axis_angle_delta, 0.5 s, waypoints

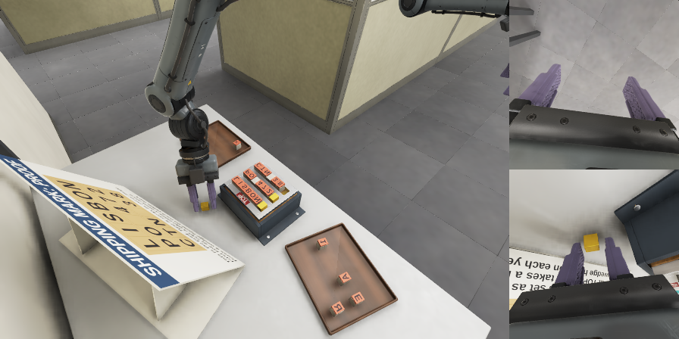R -43 -669 26, 29 -34 -89, 77 64 1, 34. L 532 -58 217, 0 0 -100, 0 100 0, 94. Camera 257 -915 561, -34 57 -74, 87 50 -2

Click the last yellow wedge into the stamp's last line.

right position: 0.3 -0.5 0.0; rotation: 0.76 0.65 -0.01 25.7
left position: 0.0 0.0 0.0
